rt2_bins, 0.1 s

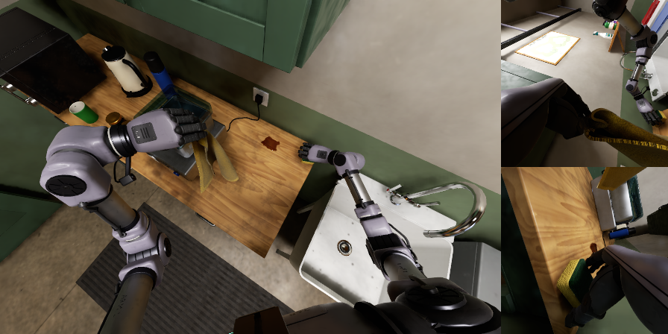R 520 -403 928, 52 -17 -84, 39 92 5, 88, tips 15 -5 125, 25 98 125, 5 98 125, -15 99 122, -38 93 108. L 476 52 1358, 45 -66 -60, 36 75 -55, 0, tips 14 -43 122, 21 -56 126, 5 -55 126, -11 -47 122, -28 -49 110. Base. Camera 216 -14 1712, 37 -9 -92, -24 -97 0

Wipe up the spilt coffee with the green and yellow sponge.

0 128 128 128 128 128 128 22 128 128 128 128 128 128 128 128 128 128 128 128 128 128 128 128 128 128 128 128 128 255 128 128 128 128 128 128 128 128 128 128 128 128 128 128 128 128 128 128
